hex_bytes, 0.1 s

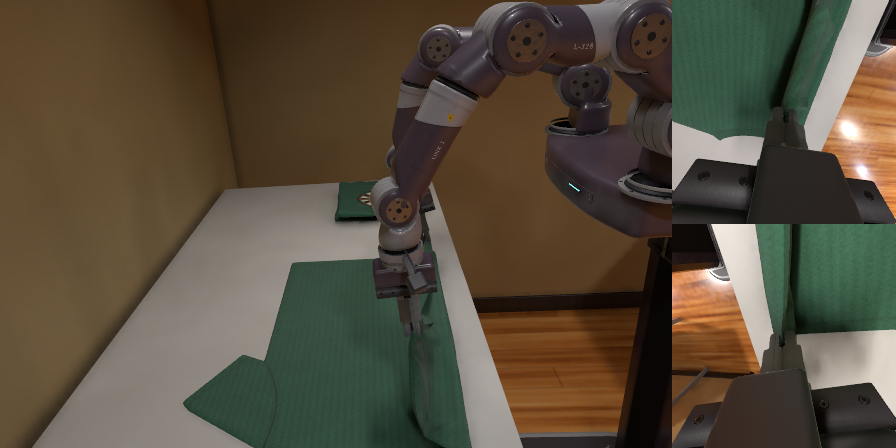R 184 584 1209, 25 97 -7, -97 25 6, 4. L 84 503 708, 9 100 0, 99 -9 -6, 4. Base. Camera 657, -3 40 92, 100 8 0

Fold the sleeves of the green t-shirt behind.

7FB82C819837809801FB37F87688577E37FD7FFFC4800800800
